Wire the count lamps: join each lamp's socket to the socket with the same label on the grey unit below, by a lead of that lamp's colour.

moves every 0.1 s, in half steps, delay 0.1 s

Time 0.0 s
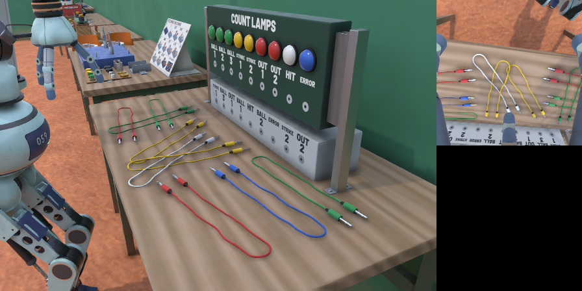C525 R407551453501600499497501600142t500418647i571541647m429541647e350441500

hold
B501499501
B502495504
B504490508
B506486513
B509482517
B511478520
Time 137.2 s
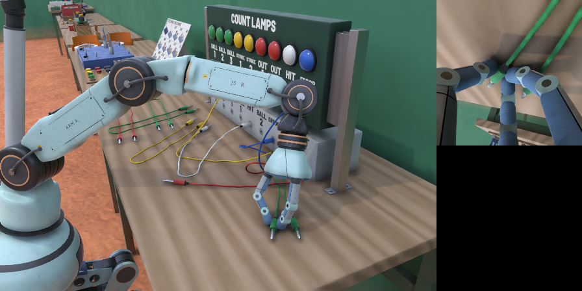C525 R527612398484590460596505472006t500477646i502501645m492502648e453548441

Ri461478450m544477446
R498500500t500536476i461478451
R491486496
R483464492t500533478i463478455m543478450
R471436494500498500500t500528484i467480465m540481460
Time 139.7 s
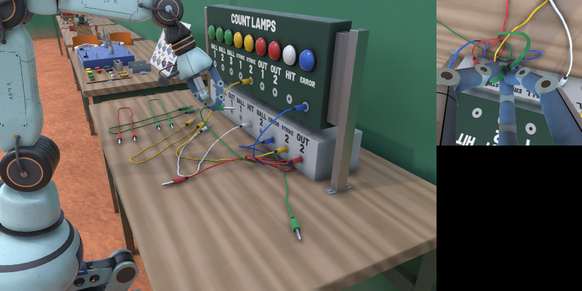C525 R493573470543590495500506600004t500480644i501502644m492501647e382507455

R498560551502436502500
R516576542502454502500
R531590535502472500500
R537588526
R533576517
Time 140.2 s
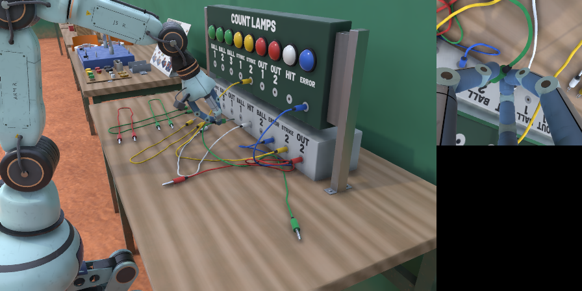C525 R494590484540591515453505588004t500480644i501502644m492501647e389508456

R526554512500500500500
R519536508
R509518504t500530482i465479460m542479455
Rt500525486i470481469m538482464
Rt500525487i470481470m537482465
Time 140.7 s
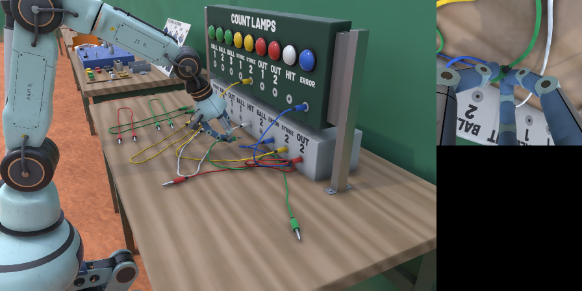C525 R501604487539591516452505588004t500479644i501502644m492501647e400511459

hold
R504500501
R516500510503500496500
R531500519503498495500
R540500525504498493500
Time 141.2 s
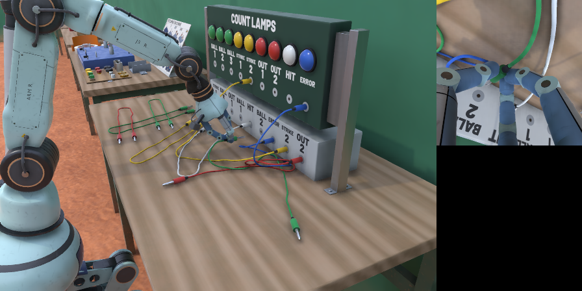C525 R502604488540590517452505588004t500479645i501502645m492501647e401511459

R544498526504498493500
R540500523t500526486
R533502517
R526504514
R520504512
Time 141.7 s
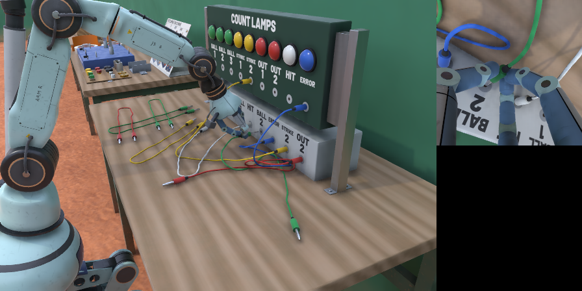C525 R513604494543588519451505587004t500479645i501502645m492501647e409514461

R516502510500500498500
R513498507
hold
R504500501
R502500500
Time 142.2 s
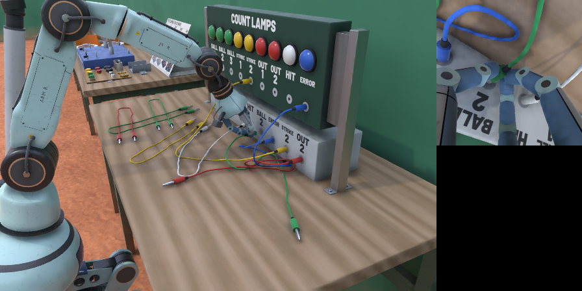C525 R517604497544588519451506587004t500479645i501502645m492501647e412516462

hold
R502498500t500531481i465479460m542480456
R507500504t500526485i469481468m538482464
R515500505t500527484i468481466m539481462
R515500507t500530481i465479460m542480455
R511502504t500533478i462477454m544478449
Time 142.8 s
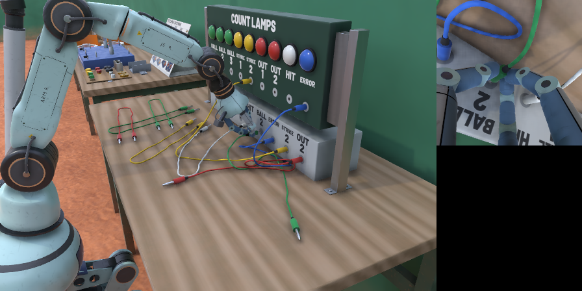C525 R518604497544588519451506587004t500479645i501502645m492501647e414516463

R509500504t500535477i461477451m545478446
Rt500534477
hold
hold
R511502504
R515502507
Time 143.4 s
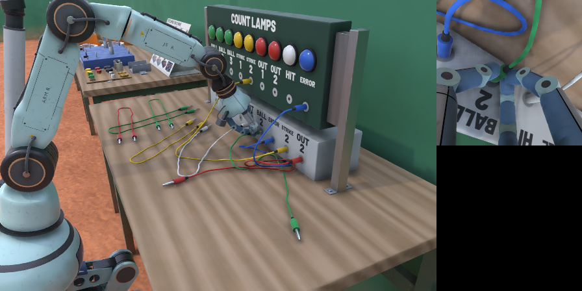C525 R519604498544588519451506587004t500480644i501502645m493501647e415517463

hold
R507500504
hold
hold
R511500504
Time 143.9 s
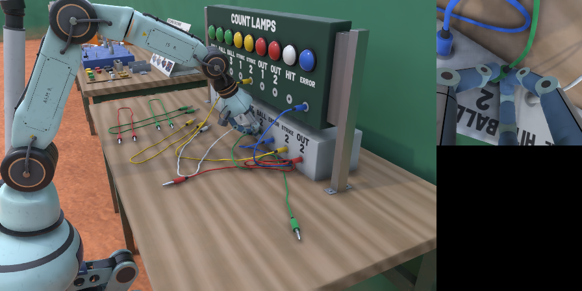C525 R520604498544588519451506587004t500480644i501502645m493501647e416517464

R517500506
hold
R511500504
hold
Rm544477446
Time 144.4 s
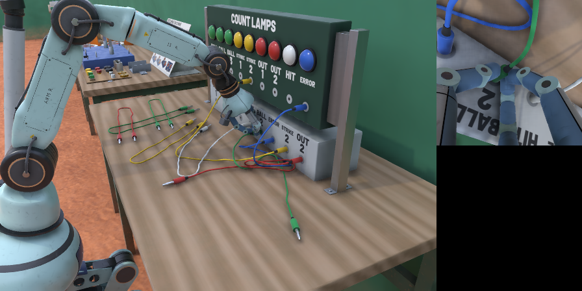C525 R521604499544588519451505587003t500480644i501502645m493501647e417518464

Rt500525485i468480466m538480463
R502506500t500506498i486492490m515492490
R498506500t500495502i500501500m499500500
R496508497t500493503i502502500m497502500
R493506496t500492502i504503500m497503500
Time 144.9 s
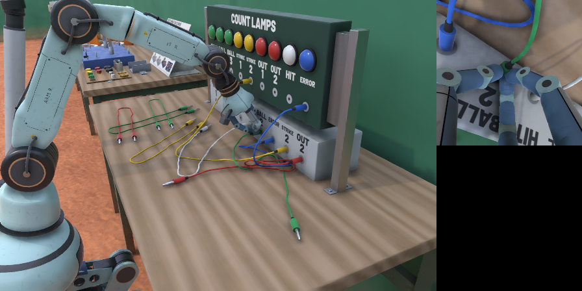C525 R522603499545587519451506587005t500482643i502503646m490501648e416518464

R481496492t500486503i517508501m489509499
R466478485t500486502i520509500
R446460474t500492502i516507501m492507499
R431446469t500502501i507503501
R419438469t500508501
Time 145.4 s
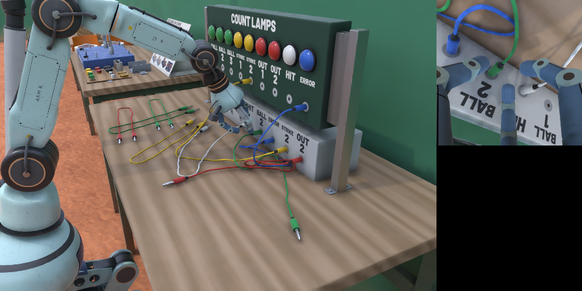C525 R512597494545587519451506587037t500466646i520512646m480510647e408514461

R412438471t500510500i499500500
R413448488500492502500
R414460509499484504500
R425478535497478505500t500501500
R436494554497472505500
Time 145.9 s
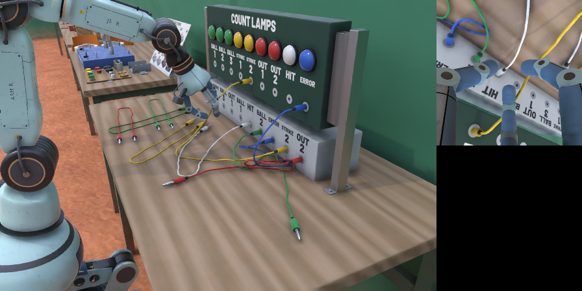C525 R489584492542588522445506583031t500477647i520512646m480511647e383507454

R448506565499472504500
R455512570499472504500
R460520573497470504500
R467526571497470504500
R478538567499472504500
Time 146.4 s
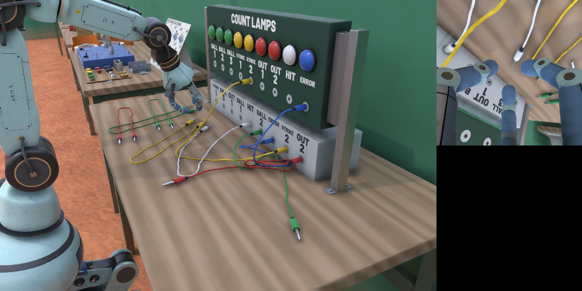C525 R475587511533590530424506565031t500477647i520512646m480511647e382507450

R492550558499476504500
R511562543500486502500
R523564527
R523552515
R517536508
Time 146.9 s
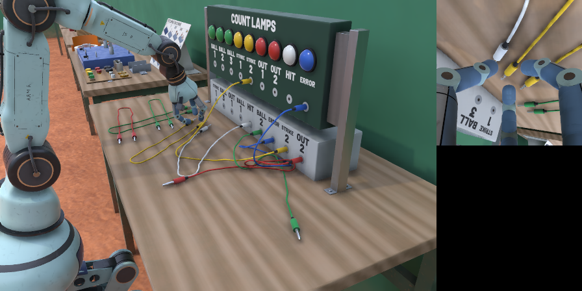C525 R476602523526591533416505554031t500477647i520512646m480511647e394509456

R509518504
hold
hold
hold
Rt500488500i491495500m507496500
hold
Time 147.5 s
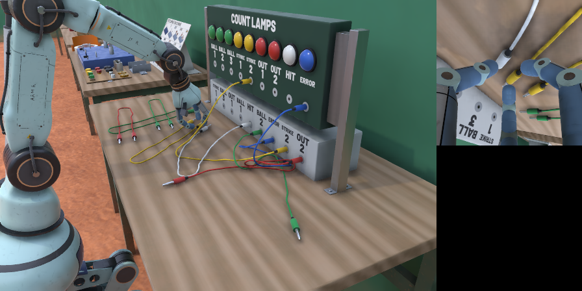C525 R478605524527591533416505554031t500476647i520512646m480511647e397510459

hold
Rt500496500
Ri499499500
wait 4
R502516502500498500500t500505500i496497500m505498500
R501530504
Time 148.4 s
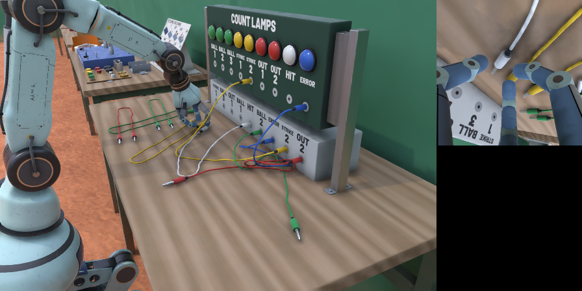C525 R478605524527591533416505554027t500464647i512507647m486507647e397510459

R502534502500498500500t500505500i496497500m505497500
R502528500t500506500i495497500m505497500
R500518500t500505500i495498500m505497500
Rt500506500i498499501m505497500
Rt500506499
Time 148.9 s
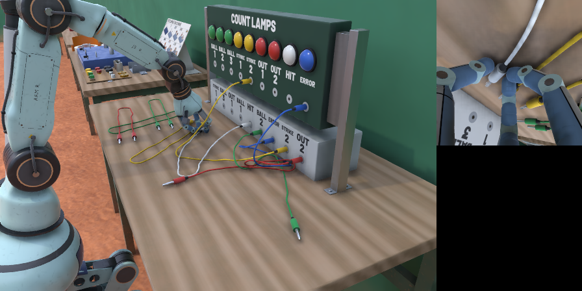C525 R478612524527590533415505553012t500472647i504502645m491504648e400511461

Rt500506500
Rt500508497i493496496m514493492
Rt500523489i475486479m532483474
Rt500535477i463479457m543476451
Rt500537474i461478450m545476444
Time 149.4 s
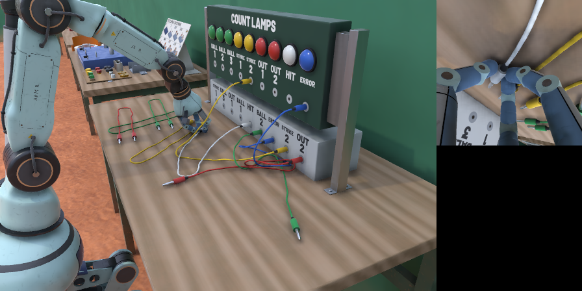C525 R478612524527590533415506553006t500477646i503501645m493502648e400511461

R498502500t500537474i461478450
R493486496t500536476i462478452
R481466492
R470436486t500531481i465479460m543478453
R464414478498500502500t500526486i470482470m538481463
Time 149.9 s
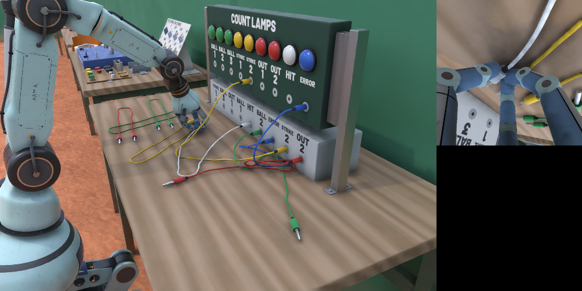C525 R476608523526590533415505553003t500480645i501502644m493501648e398510459

R472406468491506506500t500527485i469481468m539480461
R488404459483512513500t500530481i466479461m542478454
R513414450478518518500t500534478i463478455m545477448
R534424438476522519500t500535476i462477452m546477444
R546434428480522516500
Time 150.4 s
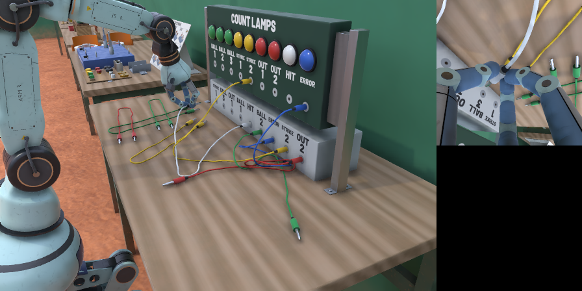C525 R471584513521595522419505559004t500479645i501501644m493501648e388508452

R549442422487520512500
R552448417492520507500
R555454413495518503500
R556460410500516498500
R558464408503516495500
